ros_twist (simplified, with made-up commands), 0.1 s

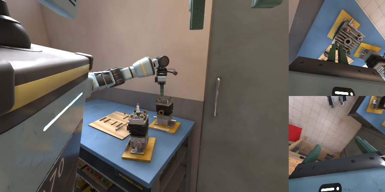R 358 -75 533, 0 0 -100, 0 100 0, 110. L 465 614 225, -1 0 -100, -30 -96 0, 9. Base. Camera 236 -255 489, 12 95 -30, 99 -14 -4

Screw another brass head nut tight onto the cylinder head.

right_twist: {linear: {x: 0.000, y: 0.000, z: 0.000}, angular: {x: 0.00, y: 0.00, z: 0.00}}
right_gripper: {position: 0.110}
left_twist: {linear: {x: -0.001, y: 0.000, z: -0.024}, angular: {x: 0.00, y: 0.00, z: 0.00}}
left_gripper: {position: 0.000}
cmd_vel: {linear: {x: 0.000, y: 0.000}, angular: {z: 0.00}}
